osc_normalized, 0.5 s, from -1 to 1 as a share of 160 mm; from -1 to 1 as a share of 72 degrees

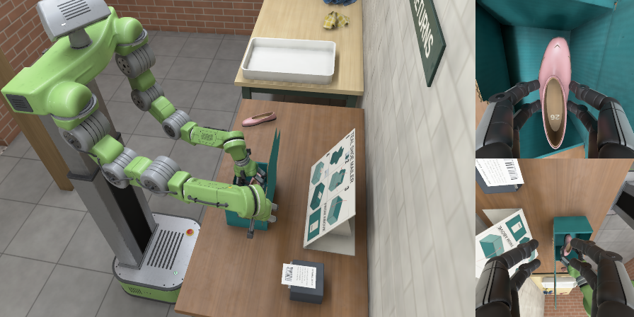R 636 -241 297, 0 47 -88, -100 0 0, 49, tips 18 -33 147, 18 33 147, -18 33 147, -18 -33 147. L 566 7 113, 27 0 -96, 96 1 27, 41, tips 18 28 146, 18 -29 146, -18 -27 146, -18 26 146. Base. Camera 779 -924 1305, -19 66 -73, 97 22 -6

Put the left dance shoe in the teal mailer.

[0.000, 0.000, 0.000, 0.000, 0.000, 0.000, 0.21, 0.000, 0.000, 0.000, 0.000, 0.000, 0.000, 0.000, 0.000, 0.000, 0.000, 0.000, 0.000, 0.108, 0.001, -0.388, 0.000, -0.089, 0.002, 0.58, 0.000, 0.000, 0.000, 0.000, 0.000, 0.000, 0.000, 0.000, 0.000, 0.000, 0.000, 0.000, 0.000, 0.000, 0.000]
